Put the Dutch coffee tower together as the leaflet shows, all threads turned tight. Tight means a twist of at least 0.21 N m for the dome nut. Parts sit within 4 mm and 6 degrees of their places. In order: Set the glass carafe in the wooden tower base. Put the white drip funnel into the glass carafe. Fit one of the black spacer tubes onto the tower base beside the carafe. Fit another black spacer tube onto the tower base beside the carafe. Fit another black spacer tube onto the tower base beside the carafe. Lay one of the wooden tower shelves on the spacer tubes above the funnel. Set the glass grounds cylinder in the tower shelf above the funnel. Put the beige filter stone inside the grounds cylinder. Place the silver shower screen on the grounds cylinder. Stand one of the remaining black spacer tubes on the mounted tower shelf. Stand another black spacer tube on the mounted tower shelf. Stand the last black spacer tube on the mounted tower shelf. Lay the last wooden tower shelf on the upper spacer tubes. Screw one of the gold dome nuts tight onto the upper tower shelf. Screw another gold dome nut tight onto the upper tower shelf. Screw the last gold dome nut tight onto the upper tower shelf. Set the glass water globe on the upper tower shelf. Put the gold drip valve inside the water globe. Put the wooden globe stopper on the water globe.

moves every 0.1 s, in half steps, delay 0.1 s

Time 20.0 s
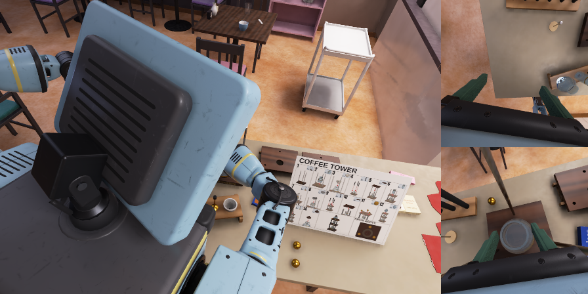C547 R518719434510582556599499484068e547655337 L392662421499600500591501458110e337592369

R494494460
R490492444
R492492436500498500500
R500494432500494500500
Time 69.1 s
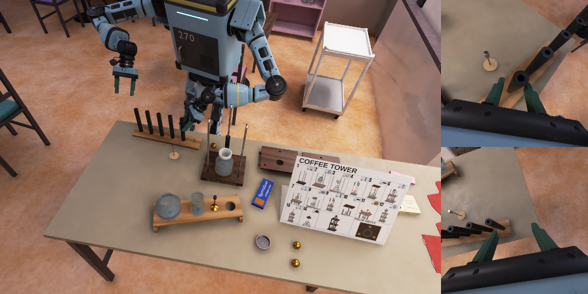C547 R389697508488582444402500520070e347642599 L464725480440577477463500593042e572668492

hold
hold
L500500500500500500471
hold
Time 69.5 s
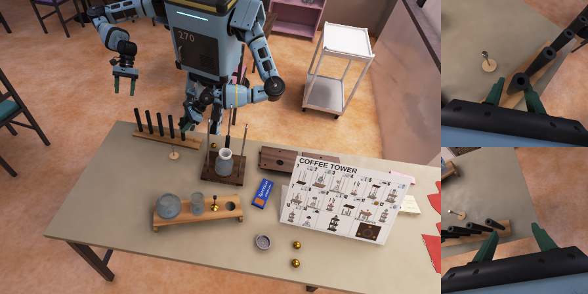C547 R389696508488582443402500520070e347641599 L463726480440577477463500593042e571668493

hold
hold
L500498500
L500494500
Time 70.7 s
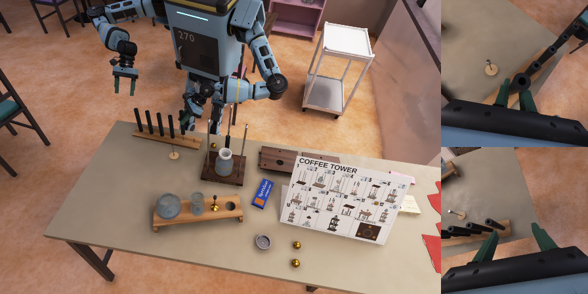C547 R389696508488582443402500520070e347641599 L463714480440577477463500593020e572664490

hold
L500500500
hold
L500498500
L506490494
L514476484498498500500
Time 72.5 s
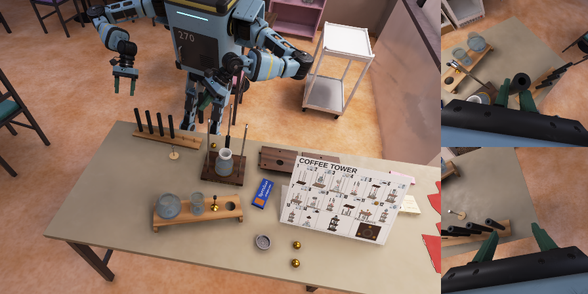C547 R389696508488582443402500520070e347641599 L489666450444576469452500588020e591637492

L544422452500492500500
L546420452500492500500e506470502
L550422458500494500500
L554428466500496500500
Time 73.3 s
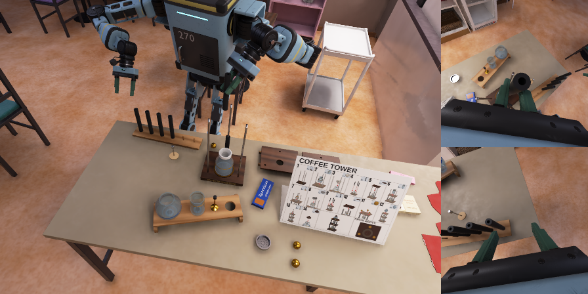C547 R389696508488582443402500520070e347641599 L514633434446576465445500583020e596626496

L570472480
L560494468500496498500
L546516456
L532530448500496500500
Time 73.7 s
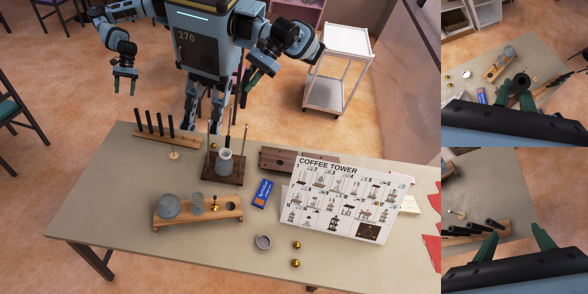C547 R389696508488582443402500520070e347641599 L529629429447577463443500582020e600625500

L518532456
L510524470
L504512486
hold
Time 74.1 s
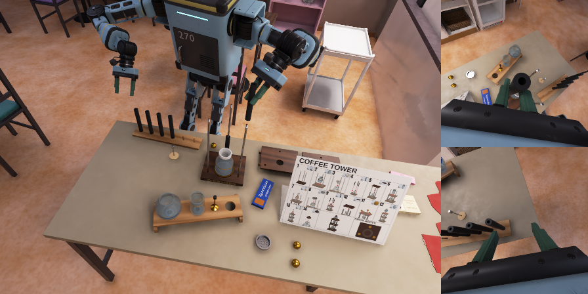C547 R389696508488582443402500520070e347641599 L533635420448577463442500581020e599626499

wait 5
L500500500
L500502498
L500504498
L500508498
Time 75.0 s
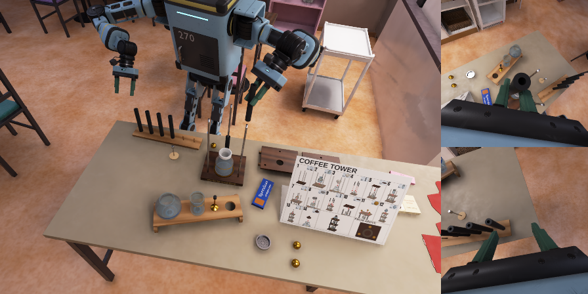C547 R389696508488582443402500520070e347641599 L532635420448576462441500581020e599626499

L500510498
L500510498
L500510500
L500510500
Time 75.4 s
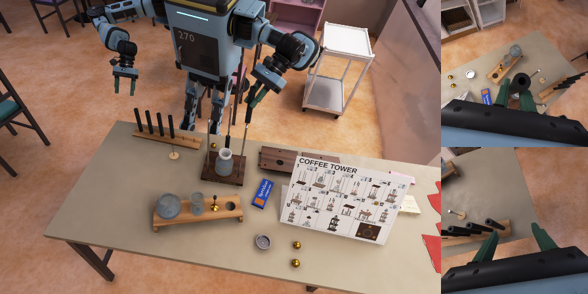C547 R389696508488582443402500520070e347641599 L532637420448576462442500581020e599627499

L500510498
L500510498
L500512500
L500510500
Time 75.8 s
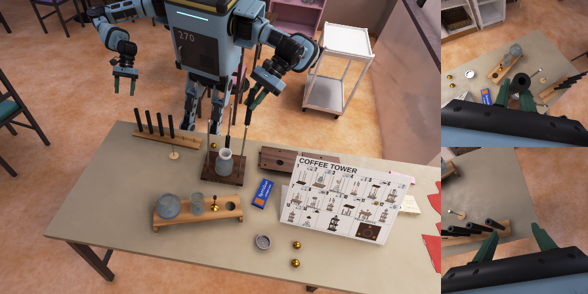C547 R389696508488582443402500520070e347641599 L532640419448577462442500581020e600627499

L500508500
L500506500
hold
hold
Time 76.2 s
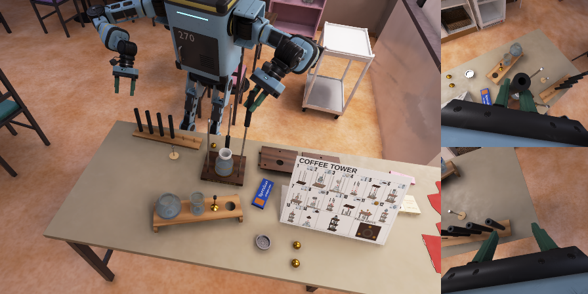C547 R389696508488582443402500520070e347641599 L532642419448576462442500581020e600628500

hold
L500514500500500500506
L500530500
L500554500
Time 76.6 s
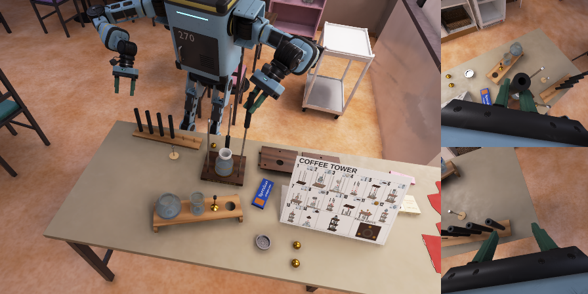C547 R389696508488582443402500520070e347641599 L532643419448576462442500581020e601628500

L498588498
L498592498e512506514
L498590500
L498592500
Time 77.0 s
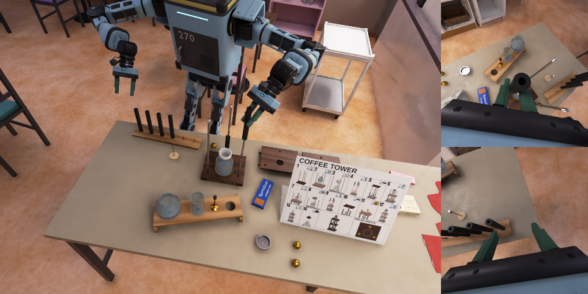C547 R389696508488581443402500520070e347641599 L532661419448577462442500581020e603630503

L498596500
L498594498
L498594498
L496592500
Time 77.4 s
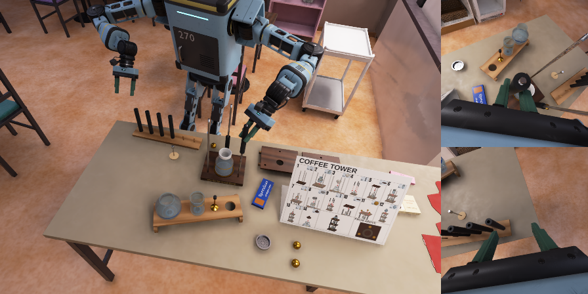C547 R389696508488582443402500520070e348641599 L533682419448577462442500581020e604633504

L496592498
L496594498
L496594498e484528488
L494592498e480528486
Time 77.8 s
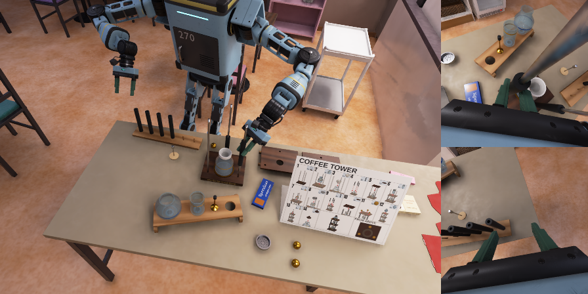C547 R389696508488582443402500520070e348641599 L533702420448576462442500581020e602639503

L494588498e478532486
L494572498
L494558498502500500500
L494534496
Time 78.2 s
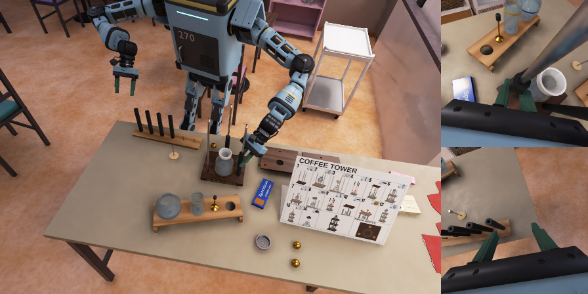C547 R389696508488582443402500520070e347641599 L533720420448576462442500581020e598645500

L494516496500500500518
L494504496
hold
L498500498
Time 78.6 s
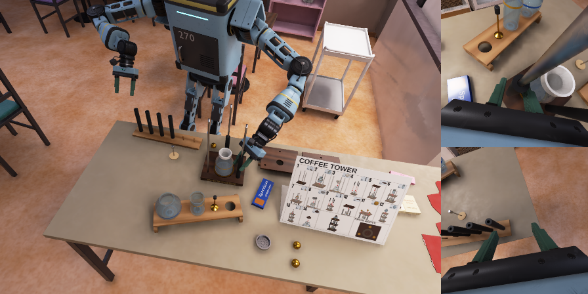C547 R389696508488582443402500520070e347641599 L532723419448576462442500581038e596648500

hold
hold
hold
L506492504
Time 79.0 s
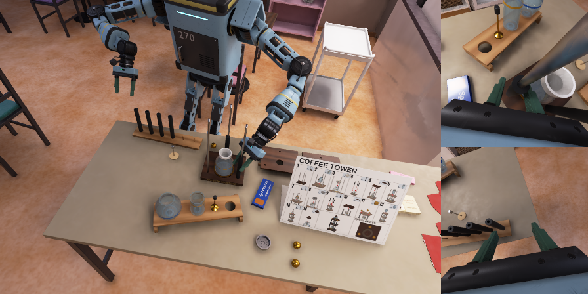C547 R389696508488582443402500520070e347641599 L532723419448577462442500581038e596648499

L514482510
L524468518
L534458524
L538452530
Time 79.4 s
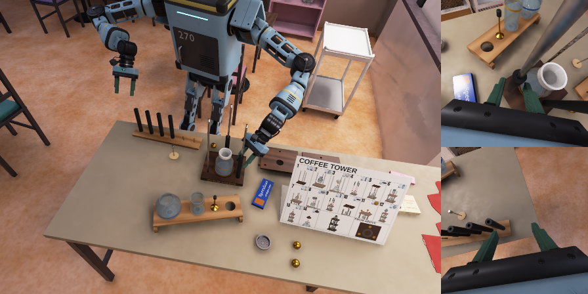C547 R389696508488582443402500520070e347641599 L536718422448576462441500581038e599645502

L534452536
L520458548500502500500
L502464564500504500500
L483472582500506500500
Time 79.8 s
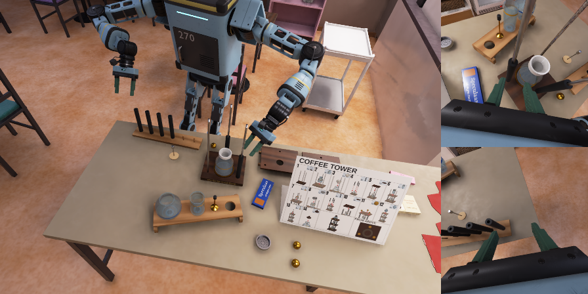C547 R389696508488582443402500520070e347641599 L542708432448576462442500581038e608635509

L471480592500506500504
L461484592500506500500
L453488584502508500500
L442494574502508500500
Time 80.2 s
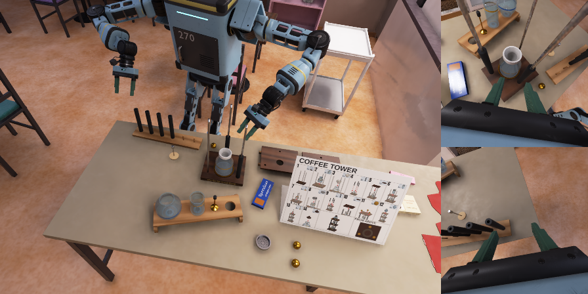C547 R389696508488582443402500520070e347641599 L535703451446576465446500584042e613626517

L432500562500506500500
L418506549500506500500
L410510539500506500500
L404512535500506500500
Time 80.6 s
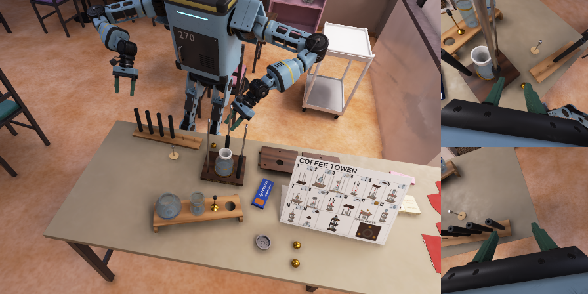C547 R389696508488582443402500520070e347641599 L518704464444577468450500587042e612629515

L402512535500506500500e456560450
L402512533500506500500
L402512533500506500500
L404514535500506500500
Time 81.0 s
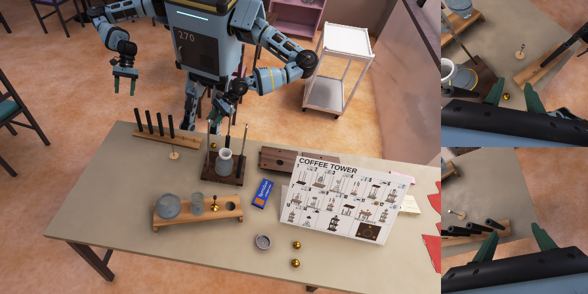C547 R389696508488582443402500520070e348641599 L496707472443577471455500589042e602642504

L404514535500508500500
L402514533500508500500
L404512533500506500500
L408512533500506500500e414550471
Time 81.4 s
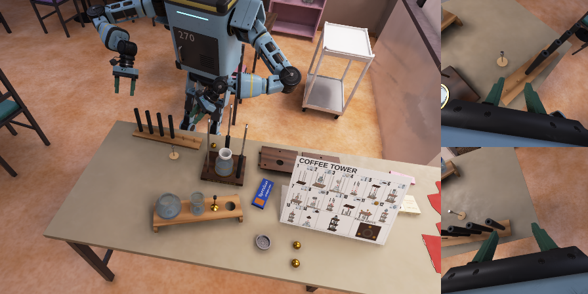C547 R389696508488582443402500520070e348641599 L475710480441577474460500592042e586658495

L414512531e418540477
L436508524500504500500
L460504514
L484504508
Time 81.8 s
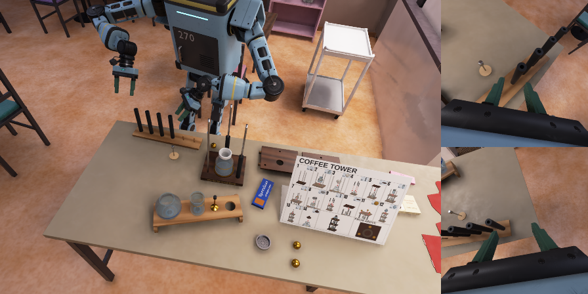C547 R389696508488581443402500520070e347641599 L458712486440577476463500593042e568667491

hold
hold
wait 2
L494506498
L488516496
